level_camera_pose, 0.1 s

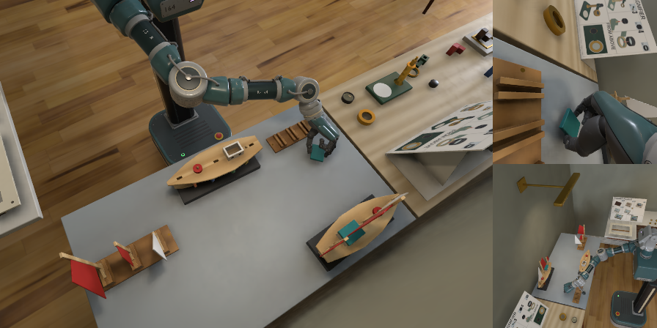R 280 807 453, -11 88 -46, 97 0 -24, 23, tips 15 20 124, 15 72 125, 6 43 71, -10 40 63, -21 39 57. Base. Camera 825, 5 89 45, 100 -6 0
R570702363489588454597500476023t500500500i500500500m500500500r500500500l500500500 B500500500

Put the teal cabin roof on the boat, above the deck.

R570700363489588454597500476008t500512498i501489498m500500498r500500498l501501498
